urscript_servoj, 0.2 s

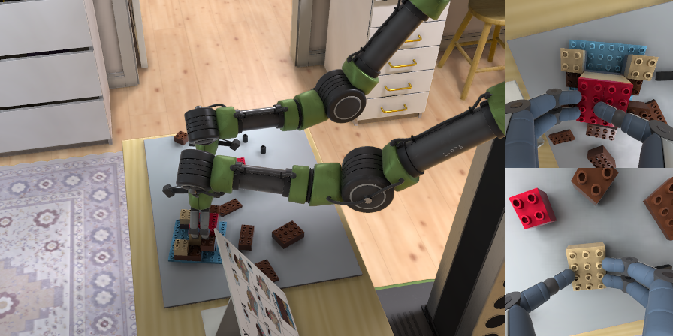R joints -5 29 65 -39 -105 -77, 619 -239 26, 0 0 -100, 24 97 0, 33, tips 0 -26 130, 12 24 131, -12 24 131. L joints -17 41 53 34 -91 94, 663 -9 74, 5 10 -99, -25 -96 -11, 15, tips 0 15 125, 12 -17 130, -12 -17 130. Torso joints 693. Base. Camera 733 989 1200, -14 -72 -68, -98 19 0
servoj([-0.0908, 0.5020, 1.1320, -0.6821, -1.8287, -1.3523]) # right
rq_move(189) # right
set_thumb([0.000, -0.026, 0.130]) # right
set_index([0.012, 0.024, 0.131]) # right
set_middle([-0.012, 0.024, 0.131]) # right
servoj([-0.3026, 0.7166, 0.9247, 0.5864, -1.5868, 1.6421]) # left
rq_move(224) # left
set_thumb([0.000, 0.015, 0.125]) # left
set_index([0.012, -0.017, 0.130]) # left
set_middle([-0.012, -0.017, 0.130]) # left
set_torso([0.693])
set_base([0.000, 0.000, 0.0000])

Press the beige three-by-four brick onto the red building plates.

servoj([-0.0905, 0.5114, 1.1164, -0.6819, -1.8253, -1.3506]) # right
rq_move(219) # right
set_thumb([0.000, -0.019, 0.127]) # right
set_index([0.012, 0.020, 0.129]) # right
set_middle([-0.012, 0.019, 0.129]) # right
servoj([-0.3229, 0.7274, 0.8700, 0.5237, -1.5502, 1.6397]) # left
rq_move(255) # left
set_thumb([0.000, 0.005, 0.122]) # left
set_index([0.012, -0.007, 0.126]) # left
set_middle([-0.012, -0.006, 0.125]) # left
set_torso([0.692])
set_base([0.000, 0.000, 0.0001])
